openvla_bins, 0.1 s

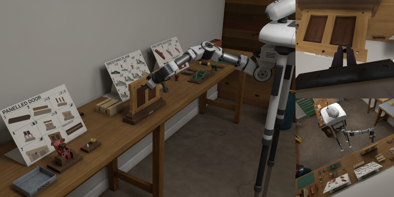R -8 -69 1888, -47 34 81, -53 62 -57, 10. Base. Camera 931, 0 -91 -41

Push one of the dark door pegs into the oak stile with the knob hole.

122 131 125 126 129 126 0 128 128 128
